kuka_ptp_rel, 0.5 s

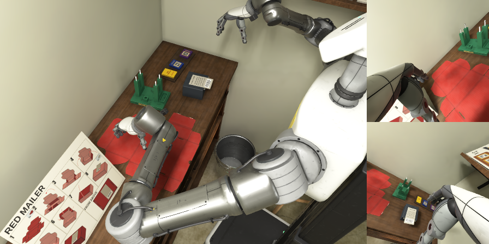R joints 29 64 -9 139 58 -100 53, 532 -336 1251, -2 -1 -100, 100 3 -2, 100, tips 9 -7 134, 25 109 136, 6 110 135, -11 110 131. L joints 45 53 -64 118 28 -78 77, 620 196 1039, -2 2 -100, -100 -3 2, 100, tips 9 7 134, 25 -109 136, 6 -109 135, -11 -110 131. Torso joints 902. Base. Camera 79 643 2014, 35 -51 -79, -80 -59 2

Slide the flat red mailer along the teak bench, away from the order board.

R: PTP_REL {A1 5.22, A2 -12.49, A3 -21.14, A4 -5.79, A5 -14.93, A6 2.53, A7 1.66}
R: GRIP(62.9)
R: SET_thumb({thumb_x 2.9, thumb_y 16.3, thumb_z -0.2})
R: SET_index({index_x -0.2, index_y -17.1, index_z -0.3})
R: SET_middle({middle_x -0.1, middle_y -17.0, middle_z -0.1})
R: SET_ring({ring_x 0.1, ring_y -17.0, ring_z 0.0})
L: PTP_REL {A1 -0.99, A2 -3.10, A3 -1.64, A4 -5.53, A5 -1.07, A6 -2.69, A7 1.73}
L: GRIP(62.3)
L: SET_thumb({thumb_x 3.0, thumb_y -16.6, thumb_z -0.3})
L: SET_index({index_x -0.2, index_y 16.7, index_z -0.8})
L: SET_middle({middle_x -0.1, middle_y 17.5, middle_z 0.0})
L: SET_ring({ring_x 0.1, ring_y 17.3, ring_z 0.0})
